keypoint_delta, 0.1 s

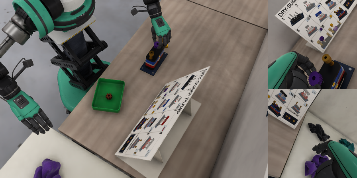R -345 790 351, 0 100 0, 74 0 -67, 96, tips 15 -12 123, 21 106 124, 4 106 125, -13 107 122, -28 104 102. L 128 865 783, 2 100 -5, -49 6 87, 28, tips 15 -24 124, 21 -68 125, 4 -66 125, -12 -61 122, -28 -63 110. Base. Camera 997, 1 86 51, 100 -1 0

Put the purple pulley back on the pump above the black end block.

R500500500t500500500 L500506501507500486492502512t501484496i499510497m500505498r500499500l500500500
